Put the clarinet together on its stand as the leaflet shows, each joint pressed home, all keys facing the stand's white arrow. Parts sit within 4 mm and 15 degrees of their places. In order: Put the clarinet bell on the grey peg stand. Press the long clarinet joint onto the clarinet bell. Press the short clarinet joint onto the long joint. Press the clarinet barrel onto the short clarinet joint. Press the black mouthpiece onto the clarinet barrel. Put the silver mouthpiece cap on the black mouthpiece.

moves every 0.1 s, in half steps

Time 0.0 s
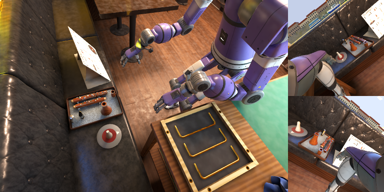C559 R493675422500600500405500470096t515488623i521606624m504606625r487607622e580626470 L543655334500600500595500530096t515512623i521394624m504394625r487393622e639625340

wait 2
Ri501500500r500489501
Ri502500500m501500500r500458494
Ri502500500m502500500r502437467
Rm502500500r503450448
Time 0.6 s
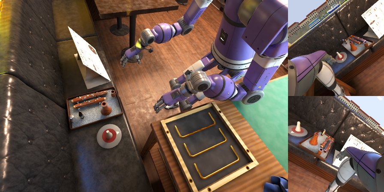C559 R493675422500600500405500470096t515488623i523605624m505606625r488562613e580626470 L543655334500600500595500530096t515512623i521394624m504394625r487393622e639625340

Rr502478458
Rr501496479
Rr500499493
Rr500500495
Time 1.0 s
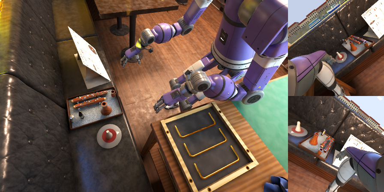C559 R493675422500600500405500470096t515488623i523606624m506606625r490539570e580626470 L543655334500600500595500530096t515512623i521394624m504394625r487393622e639625340

L496492499500504500500
Rr500501498 L491480495500508500500
L482460490500514500500
L473438487499524497500
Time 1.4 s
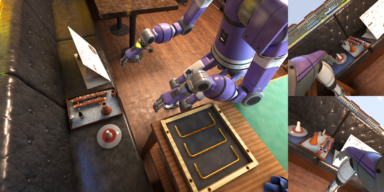C559 R493675422500600500405500470096t515488623i523606624m506606625r490540566e580626470 L541651333500600500597500524096t515512623i521394624m504394625r487393622e636625336

L467420479499530497500
L464410468499532497500
L468414454501530498500
L474420437501528498500
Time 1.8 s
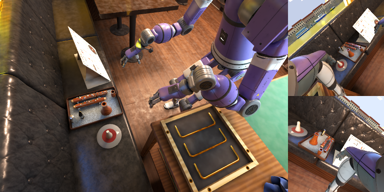C559 R493675422500600500405500470096t515488623i523606624m506606625r490540566e580626470 L534633326501600499600499502096t515512623i521394624m504394625r487393622e622621320

L479430420500524500500
L481442408502520501500
L480452404502516501500
L480454404502512501500
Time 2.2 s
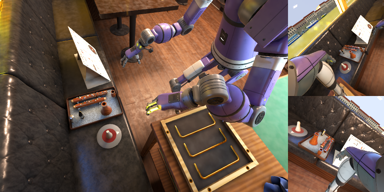C559 R493675422500600500405500470096t515488623i523606624m506606625r490540566e580626470 L530620307501600499599499486096t515512623i521394624m504394625r487393622e614612305

L480454410502510501500e468462461
L479454420501506503500
L482460438499504502500
L487470460
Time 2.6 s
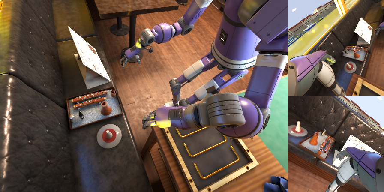C559 R493675422500600500405500470096t515488623i523606624m506606625r490540566e580626470 L526611290500600500598500480096t515512623i521394624m504394625r487393622e607604298

L494484479
L496494492
hold
hold
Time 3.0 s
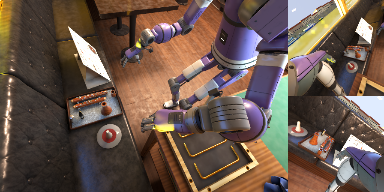C559 R493675422500600500405500470096t515488623i523606624m506606625r490540566e580626470 L525608288500600500598500480096t515512623i521394624m504394625r487393622e606602296

hold
B501499503
B503496510
B507492520
B510488530
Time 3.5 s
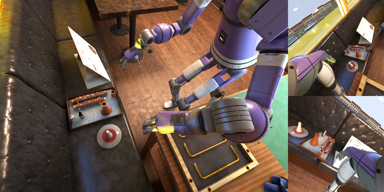C559 R491675420500600500405500467096t515488623i523606624m506606625r490540566e576626470 L527608286500600500599500483096t515512623i521394624m504394625r487393622e607602297

B514485540
B517482548
B520479556
B522476564
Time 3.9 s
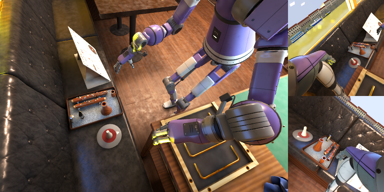C559 R482675407500600500411500455096t515488623i523606624m506606625r490540566e559626468 L535608279500600500600500497096t515512623i521394624m504394625r487393622e614602301

B525474570
B527472575
B528471579
B529470581
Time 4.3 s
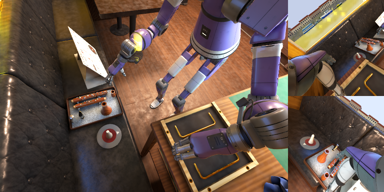C559 R470675384500600500423500436096t515488623i523606624m506606625r490540566e532626460 L550608271500600500598500519096t515512623i521394624m504394625r487393622e622602310

B529470580
B530470583
B529471581
B528471578
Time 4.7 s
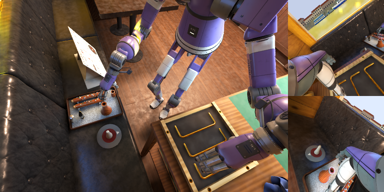C559 R464675357500600500441500420096t515488623i523606624m506606625r490540566e506626446 L568608267500600500591500542096t515512623i521394624m504394625r487393622e629602321

B526473573
B524475568
B521477562
B519479555
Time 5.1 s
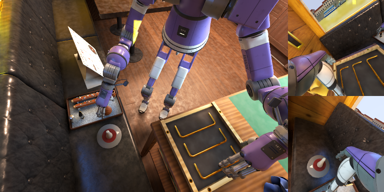C559 R464675332500600500458500409096t515488623i523606624m506606625r490540566e486626429 L585608266500600500580500560096t515512623i521394624m504394625r487393622e633602332

B516483545
B513486537
B509489529
B506493518
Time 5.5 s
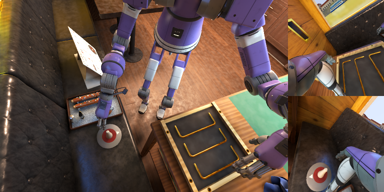C559 R466675319500600500469500405096t515488623i523606624m506606625r490540566e477626417 L594609267500600500573500569096t515512623i521394624m504394625r487393622e634602338

B503497508
hold
hold
hold
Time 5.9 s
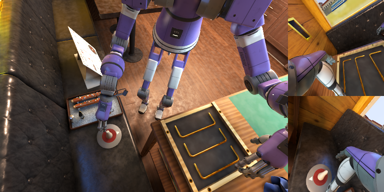C559 R466675318500600500470500404096t515488623i523606624m506606625r490540566e476626416 L595609267500600500572500570096t515512623i521394624m504394625r487393622e634602339

hold
hold
hold
R501506502 L500506500e509498501
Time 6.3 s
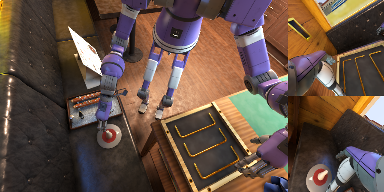C559 R466675318500600500470500404096t515488623i523606624m506606625r490540566e476626416 L595609267500600500572500570096t515512623i521394624m504394625r487393622e634602339

R501520504e506518500 L500520500e528498504
R501538504502500499500e511536501 L501538502502500499500e542502506
R501544502e510546499 L501546502e544506505
R499536498e508544498 L500538500e539506505
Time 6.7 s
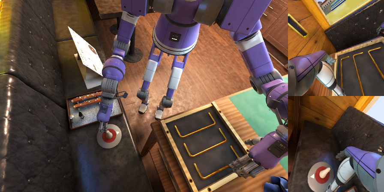C559 R466683318500600501470501404096t515488623i523606624m506606625r490540566e478632416 L595617267501600501572499570096t515512623i521394624m504394625r487393622e641602340

R499526496498500501500e506536498 L500526500e535498504
R498508494e506518498 L500508500498500501500e528486504
L501498498e516486504
hold
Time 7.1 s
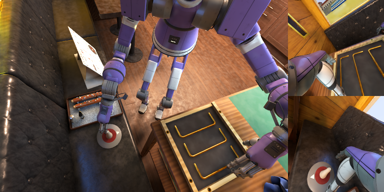C559 R466685318500600500470500404096t515488623i523606624m506606625r490540566e479637415 L595618267501600500572499570096t515512623i521394624m504394625r487393622e647600340

L500502500
hold
E497500
E479499
E449497
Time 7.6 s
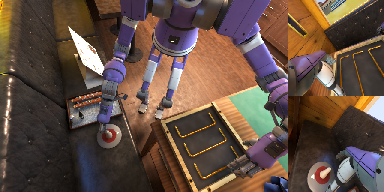C559 R466685318500600500470500404096t515488623i523606624m506606625r490540566e479637415 L595618267501600500572499570096t515512623i521394624m504394625r487393622e647600340

E415495
E391494
E385493
E399494
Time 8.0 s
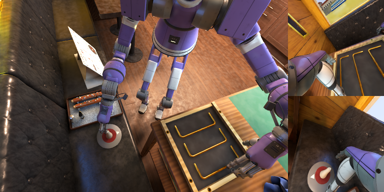C559 R466685318500600500470500404096t515488623i523606624m506606625r490540566e479637415 L595618267501600500572499570096t515512623i521394624m504394625r487393622e647600340

E431496
hold
hold
hold
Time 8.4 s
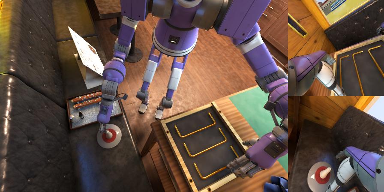C559 R466685318500600500470500404096t515488623i523606624m506606625r490540566e479637415 L595618267501600500572499570096t515512623i521394624m504394625r487393622e647600340

hold
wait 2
R496500509t500501500i500497501m500499500
R490502525501498498500t500506501i500490501m500493500
R482502543504494498500t500512501i500486501m500488500
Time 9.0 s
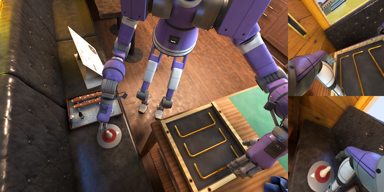C559 R465685320500600500471500404096t515489623i523601625m506604625r490540566e478636418 L595619267501600500572499570096t515512623i521394624m504394625r487393622e647600340

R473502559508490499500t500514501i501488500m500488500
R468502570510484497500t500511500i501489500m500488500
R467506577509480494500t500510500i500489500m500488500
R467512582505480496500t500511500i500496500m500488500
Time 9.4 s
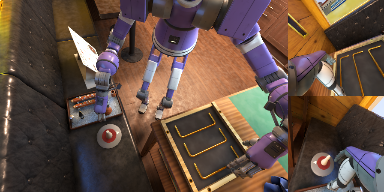C559 R459686335502600506482507402066t515505624i524585626m506588625r490540566e468630429 L595619267501600500572499570096t515512623i521394624m504394625r487393622e647600340

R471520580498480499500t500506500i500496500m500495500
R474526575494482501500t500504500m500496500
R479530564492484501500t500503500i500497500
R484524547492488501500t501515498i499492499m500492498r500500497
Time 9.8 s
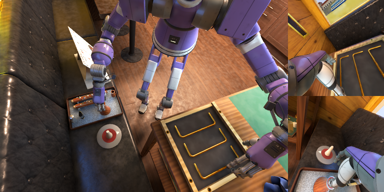C559 R453691350501600503495503400054t515512624i524581626m506581625r490540566e461620443 L595618267501600500572499570096t515512623i521394624m504394625r487393622e647600340

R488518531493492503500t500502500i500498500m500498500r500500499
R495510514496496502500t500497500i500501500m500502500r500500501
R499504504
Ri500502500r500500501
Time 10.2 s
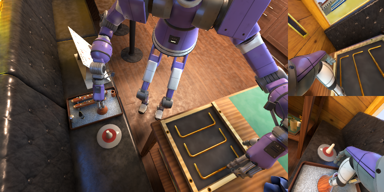C559 R452693354500600500499500400050t515514624i524579625m506580625r490540566e459617446 L595619267501600500572499570096t515512623i521394624m504394625r487393622e647600340

hold
hold
R497498500503496500500
R494496501504492501500
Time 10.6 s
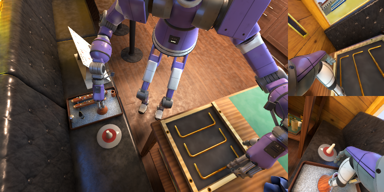C559 R451693354500600501501501400052t515513624i524580625m506581625r490540566e458617446 L595618267501600500572499570096t515512623i521394624m504394625r487393622e647600340

R492494501507488500500
R490492500507482500500
R487494498506476499500
R484498501504474498500
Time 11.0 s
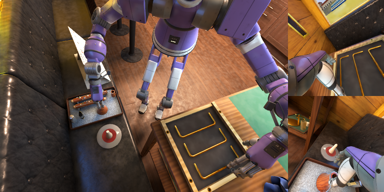C559 R449692354499600506515506401052t515513624i524580625m506581625r490540566e450612442 L595618267501600500572499570096t515512623i521394624m504394625r487393622e647600340

R480502503497476498500
R478508507492478497500
R481508506492484497500
R488504504494492498500
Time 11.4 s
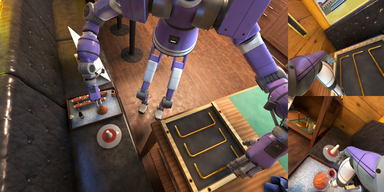C559 R445693355500600501529501404052t515513624i524580625m506581625r490540566e442605439 L595618267501600500572499570096t515512623i521394624m504394625r487393622e647600340

R493502503
hold
hold
hold
R501510498
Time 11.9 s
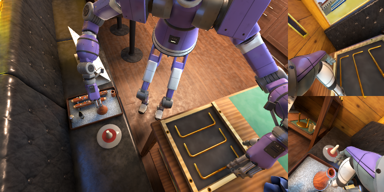C559 R444693355500600500529500404052t515513624i524580625m506581625r490540566e441604439 L595619267501600500572499570096t515512623i521394624m504394625r487393622e647600340

R503522500499498502500t500503500i500497500m500498500
R500536500t500506500i500495500m500495500
R500542500i500495500
R500534500t500504500i500495500m500495500
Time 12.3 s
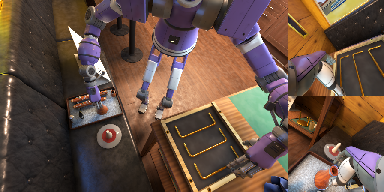C559 R444700355500600500530500405044t515518624i524576625m506577625r490540566e444609437 L595618267501600500572499570096t515512623i521394624m504394625r487393622e647600340

R502522501t500504500i500495500m500496500
R500510500i500495500m500496500
Rt500503500i500495500m500496500
R500502500t500504500i500495500m500496500
